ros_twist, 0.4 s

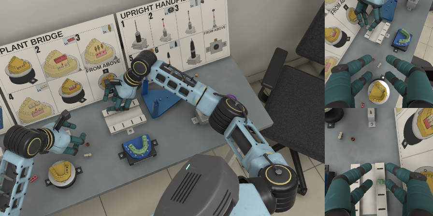R 585 25 874, 1 53 -85, 100 -3 -1, 24, tips 19 -20 131, 19 20 131, -19 20 131, -19 -20 131. L 457 183 1001, 25 -52 -82, -90 -43 0, 24, tips 19 20 131, 19 -20 131, -19 -20 131, -19 20 131. Base. Camera -30 177 2032, 41 -23 -88, -40 -92 6

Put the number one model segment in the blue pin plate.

right_twist: {linear: {x: 0.002, y: 0.000, z: -0.056}, angular: {x: 0.01, y: 0.00, z: 0.00}}
right_gripper: {position: 0.024}
right_thumb: {thumb_x: 0.000, thumb_y: 0.000, thumb_z: 0.000}
right_index: {index_x: 0.000, index_y: 0.000, index_z: 0.000}
right_middle: {middle_x: 0.000, middle_y: 0.000, middle_z: 0.000}
right_ring: {ring_x: 0.000, ring_y: 0.000, ring_z: 0.000}
left_twist: {linear: {x: 0.000, y: 0.000, z: 0.000}, angular: {x: 0.00, y: 0.00, z: 0.00}}
left_gripper: {position: 0.024}
left_thumb: {thumb_x: 0.000, thumb_y: 0.000, thumb_z: 0.000}
left_index: {index_x: 0.000, index_y: 0.000, index_z: 0.000}
left_middle: {middle_x: 0.000, middle_y: 0.000, middle_z: 0.000}
left_ring: {ring_x: 0.000, ring_y: 0.000, ring_z: 0.000}
cmd_vel: {linear: {x: 0.000, y: 0.000}, angular: {z: 0.000}}
